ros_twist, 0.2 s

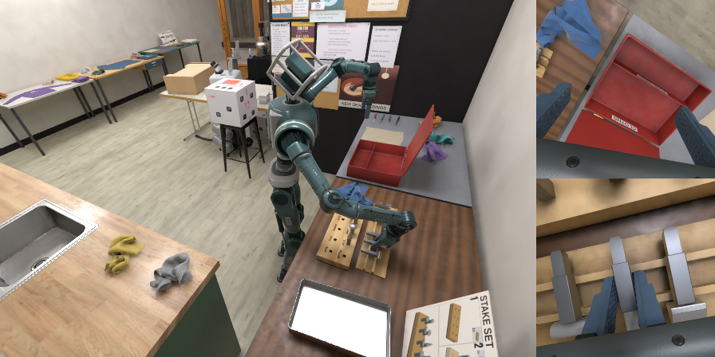R 427 -440 30, -40 13 -91, 33 95 0, 19. L 402 107 428, 0 0 -100, 0 100 0, 110. Base. Camera 121 -1238 1005, -16 78 -61, 99 14 -7

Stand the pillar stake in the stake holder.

right_twist: {linear: {x: 0.000, y: 0.000, z: 0.000}, angular: {x: 0.00, y: 0.00, z: 0.00}}
right_gripper: {position: 0.000}
left_twist: {linear: {x: 0.000, y: 0.000, z: 0.000}, angular: {x: 0.00, y: 0.00, z: 0.00}}
left_gripper: {position: 0.110}
cmd_vel: {linear: {x: 0.000, y: 0.000}, angular: {z: 0.00}}
